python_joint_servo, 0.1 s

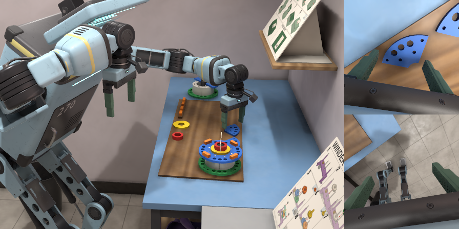R joints 152 42 -90 113 -60 100 -107, 411 -175 313, 0 0 -100, 0 -100 0, 110. L joints 97 49 -63 77 73 -96 -4, 586 393 43, -1 2 -100, -47 -88 -1, 84. Torso joints 363. Base. Camera 1046 -1215 841, -38 83 -42, 91 41 0
right.servo_j([2.653, 0.740, -1.577, 1.970, -1.045, 1.743, -1.867])
right.gripper.move(0.110)
left.servo_j([1.694, 0.859, -1.103, 1.344, 1.274, -1.677, -0.077])
left.gripper.move(0.084)
torso.move(0.363)
base.move(0.000, 0.000, 0.000)

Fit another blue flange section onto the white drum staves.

left.servo_j([1.687, 0.851, -1.105, 1.337, 1.267, -1.665, -0.078])
